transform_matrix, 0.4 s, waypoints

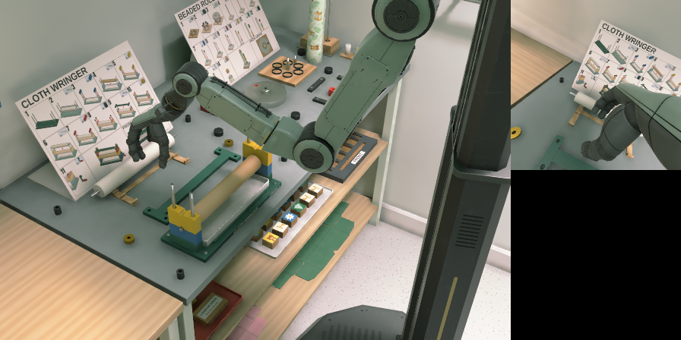R 667 -33 131, -2 23 -97, 93 -36 -11, 62, tips 20 16 149, 31 97 150, 8 97 150, -13 48 80. Base. Camera 112 1189 1119, 17 -77 -62, -98 -22 0
matrix: 0.372 0.928 -0.023 0.667 0.905 -0.357 0.234 -0.033 0.209 -0.108 -0.972 0.131; gripper: 0.062; thumb: 0.020 0.016 0.149; index: 0.031 0.097 0.150; middle: 0.008 0.097 0.150; ring: -0.013 0.048 0.080
base: 0.000 0.000 0.000

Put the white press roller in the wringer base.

matrix: 0.371 0.923 -0.102 0.730 0.926 -0.361 0.110 -0.098 0.065 -0.135 -0.989 0.103; gripper: 0.053; thumb: 0.020 0.023 0.148; index: 0.031 0.092 0.149; middle: 0.008 0.092 0.149; ring: -0.013 0.048 0.078
